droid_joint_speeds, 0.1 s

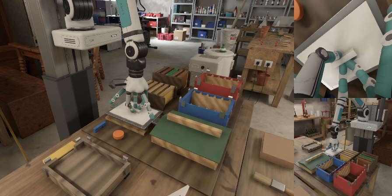R joints 19 43 119 -12 18 -91, 469 -154 61, -1 -7 -100, 11 99 -7, 13, tips 0 -17 146, 109 -36 133, 8 11 146, -7 10 146, -109 -36 133. Torso joints 806. Base. Camera 814 -729 467, -40 79 -47, 89 45 1

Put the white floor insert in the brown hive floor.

[0.00, 0.00, 0.00, 0.00, 0.00, 0.00, 1.00, 0.000, 0.000, 0.000, -0.025, 0.006, 0.017, 0.000, 0.000, 0.000, 0.000, 0.000, 0.000, 0.025, 0.009, 0.020, 0.000, 0.000, 0.000, 0.00]
